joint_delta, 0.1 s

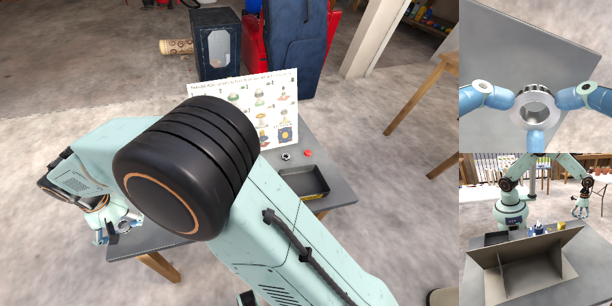R joints -52 36 86 -10 52 -24, 329 443 63, 0 -1 -100, 15 99 -1, 41, tips 0 -30 132, 25 14 132, -24 14 132. Torso joints 227. Base. Camera 50 193 650, 62 -15 -77, -23 -97 0

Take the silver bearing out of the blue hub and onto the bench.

R505520511497465501485t500508496i487492494m512493493 B500500500
